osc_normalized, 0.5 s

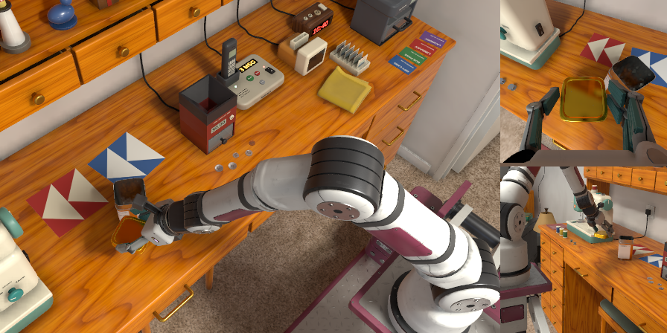R 620 -576 901, 30 -62 -73, -90 -44 0, 80. Camera 877 -62 1915, -46 -36 -81, -70 71 7

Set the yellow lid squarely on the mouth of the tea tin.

[-0.376, -0.202, 0.121, -0.007, 0.016, 0.427, -0.18]
